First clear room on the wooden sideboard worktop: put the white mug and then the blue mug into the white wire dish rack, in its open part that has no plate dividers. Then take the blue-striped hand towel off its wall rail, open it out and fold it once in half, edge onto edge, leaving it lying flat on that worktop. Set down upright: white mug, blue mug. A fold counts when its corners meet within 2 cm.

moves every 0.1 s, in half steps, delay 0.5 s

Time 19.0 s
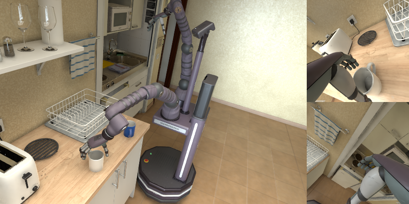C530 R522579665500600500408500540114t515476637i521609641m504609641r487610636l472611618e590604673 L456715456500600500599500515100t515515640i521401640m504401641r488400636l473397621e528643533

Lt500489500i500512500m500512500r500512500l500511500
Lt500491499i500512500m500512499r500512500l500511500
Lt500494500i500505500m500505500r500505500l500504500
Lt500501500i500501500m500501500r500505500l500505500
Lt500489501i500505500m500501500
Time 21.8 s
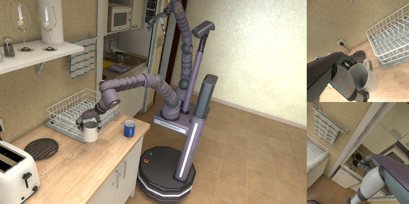C530 R522579665500600500408500540114t515476637i521609641m504609641r487610636l472611618e590604673 L441688483500600500599500485070t515500640i521413641m504415640r488421636l473418621e526632544

L438496620500538500500
L439502616500538500500
L450526599501532501500
L464556573501524501500
L481584543
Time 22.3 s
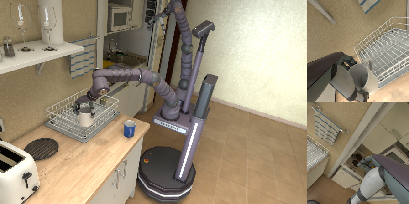C530 R521580665500600500408500540114t515476637i521609641m504609641r487610636l472611618e590604673 L428683508500600500590500457070t515500640i521413641m504415640r488421636l473418621e521631550

L493598519
L500598506
L503590500500500500500
L504568501
L504548501
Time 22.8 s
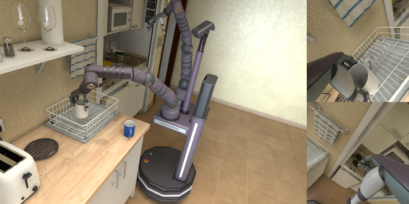C530 R521580665500600500408500540114t515476637i521609641m504609641r487610636l472611618e590604673 L415687530500600500576500435070t515500640i521413641m504415640r488421636l473418621e513635554

L504528501
L503522500t500481499i499514498m501508499
L503514500t500493500i500505500m500503500
Lt500501500i500499500m500499500r500499500l500499500
Lt500503500i500497500m500497500r500496500l500496500
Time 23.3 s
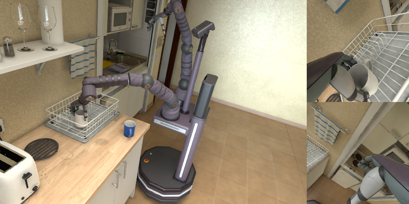C530 R521580665500600500408500540114t515476637i521609641m504609641r487610636l472611618e590604673 L414708533500600500575500434070t515500640i521413641m504415640r488421636l473418621e512637552

Lt500505500i500495500m500495500r500494500l500494500
Lt500513500i500489500m500489500r500483500l500484500
Lt500511500i500494500m500492500
Lt500505500
hold
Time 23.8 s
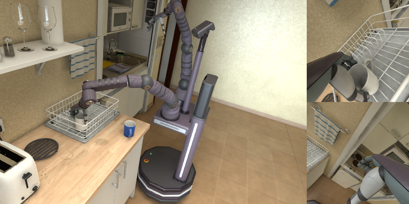C530 R521580665500600500408500540114t515476637i521609641m504609641r487610636l472611618e590604673 L414713533500600500575500434073t515501640i521412641m504414641r488421636l473418621e512639551

Lr499496499
hold
Lr499496500
hold
hold
